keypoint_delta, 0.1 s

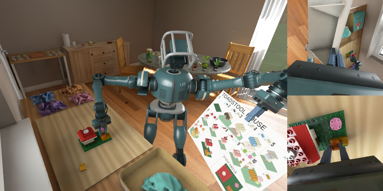R -247 759 793, 0 100 0, 79 0 61, 25. L 452 398 518, -49 87 -8, -85 -50 -15, 3. Base. Camera 828, 2 50 87, 100 -3 0

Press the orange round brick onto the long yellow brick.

R498502500511500508493500495 L500499500503502501496498500 B500500500
